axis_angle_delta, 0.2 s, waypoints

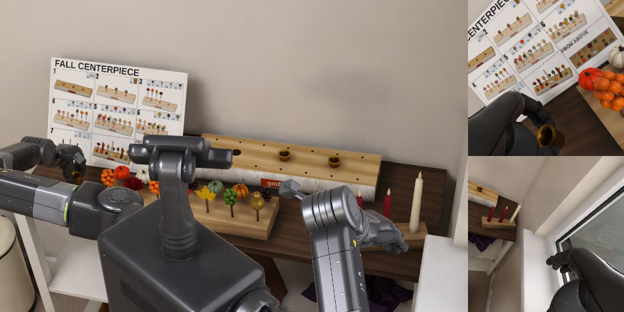R 186 -261 460, 0 0 -100, 100 0 0, 96, tips 15 -12 123, 21 106 124, 4 106 125, -13 107 122, -28 104 102. L 192 712 76, 7 4 -100, -86 -51 -9, 21, tips 15 -27 124, 24 -62 125, 7 -63 125, -10 -40 59, -21 -40 53. Base. Camera -560 -802 1446, 51 58 -63, 72 -69 -6

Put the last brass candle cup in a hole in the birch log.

right position: 0.1 -0.1 0.0; rotation: 0.11 0.97 0.21 0.1; thumb: 0.0 0.0 0.0; index: 0.0 0.0 0.0; ring: 0.0 0.0 0.0
left position: 6.8 -4.3 6.1; rotation: -0.63 -0.34 0.70 0.6; gripper: 0.7; thumb: 0.1 -1.3 -0.3; index: -0.1 0.7 -0.2; middle: 0.0 0.8 -0.3; ring: 0.0 -0.1 -0.2; little: 0.0 -0.1 -0.1
base: 0.0 0.0 0.0
